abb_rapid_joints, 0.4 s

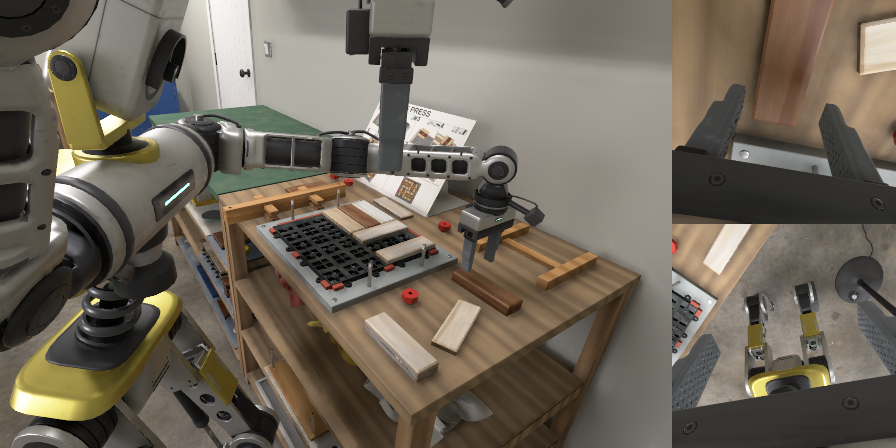R joints 152 15 -121 75 -32 101 -132, 394 -86 1258, 0 0 -100, 0 -100 0, 110. L joints 81 21 -69 41 71 -95 -35, 612 246 919, 0 0 -100, -79 -62 0, 60. Torso joints 392. Base. Camera 378 -479 1364, -8 88 -46, 99 10 2
T_ROB_R: MoveAbsJ [151.8,15.5,-121.2,74.6,-32.3,100.5,-132.5], vmax, fine, tool0;
T_ROB_R: g_MoveTo 110.0;
T_ROB_L: MoveAbsJ [81.1,21.0,-68.9,40.5,70.9,-95.1,-34.9], vmax, fine, tool0;
T_ROB_L: g_MoveTo 60.1;
Set_torso [391.7];
Set_base [0.0,0.0,0.0];

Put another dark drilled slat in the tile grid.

T_ROB_L: MoveAbsJ [78.0,19.4,-68.9,36.8,69.7,-91.0,-36.7], vmax, fine, tool0;
